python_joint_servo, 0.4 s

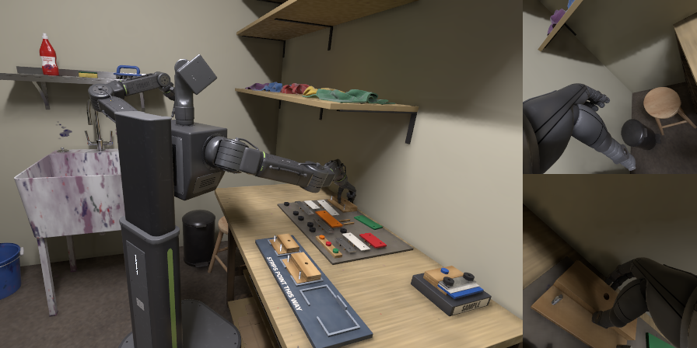R joints 69 39 -70 53 43 -61 55, 692 -391 36, 0 -1 -100, 83 -55 0, 43, tips 13 10 105, 20 65 105, 5 65 106, -9 33 55, -18 33 49. L joints 39 120 -17 109 115 -68 10, 378 449 372, 0 0 -100, -100 0 0, 81, tips 13 10 103, 18 -89 104, 3 -90 105, -11 -90 102, -24 -88 86. Torso joints 670. Base. Camera -573 -795 559, 77 56 -31, 60 -80 6
right.servo_j([1.198, 0.673, -1.215, 0.922, 0.748, -1.061, 0.955])
right.gripper.move(0.043)
right.move_thumb(0.013, 0.010, 0.105)
right.move_index(0.020, 0.065, 0.105)
right.move_middle(0.005, 0.065, 0.106)
right.move_ring(-0.009, 0.033, 0.055)
right.move_little(-0.018, 0.033, 0.049)
left.servo_j([0.682, 2.087, -0.292, 1.911, 2.008, -1.194, 0.169])
left.gripper.move(0.081)
left.move_thumb(0.013, 0.010, 0.103)
left.move_index(0.018, -0.089, 0.104)
left.move_middle(0.003, -0.090, 0.105)
left.move_ring(-0.011, -0.090, 0.102)
left.move_little(-0.024, -0.088, 0.086)
torso.move(0.670)
base.move(0.000, 0.000, 0.000)

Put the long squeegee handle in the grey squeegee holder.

right.servo_j([1.205, 0.682, -1.213, 0.939, 0.751, -1.077, 0.955])
right.gripper.move(0.026)
right.move_thumb(0.014, 0.030, 0.101)
right.move_index(0.019, 0.054, 0.103)
right.move_middle(0.005, 0.054, 0.103)
right.move_ring(-0.008, 0.033, 0.051)
right.move_little(-0.017, 0.033, 0.045)
left.servo_j([0.684, 2.087, -0.294, 1.911, 2.008, -1.194, 0.168])
